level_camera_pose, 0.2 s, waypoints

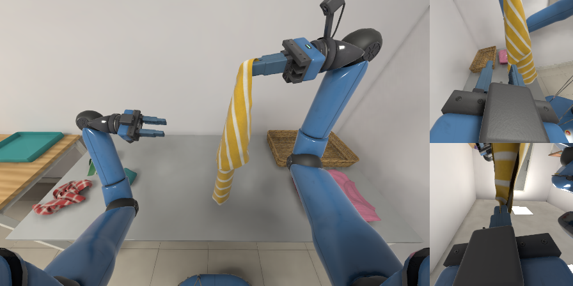R 90 89 352, -99 13 -8, 12 25 -96, 2. L -184 292 403, 99 12 3, -2 42 -91, 36. Base. Head 0 42. Camera 1601, 0 67 74, 100 0 0
R523522338401513492512525404002 L454573351599512503498542409036 B500500500 E500500

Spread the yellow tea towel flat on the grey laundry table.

R523522338401513492512525404000 E500501
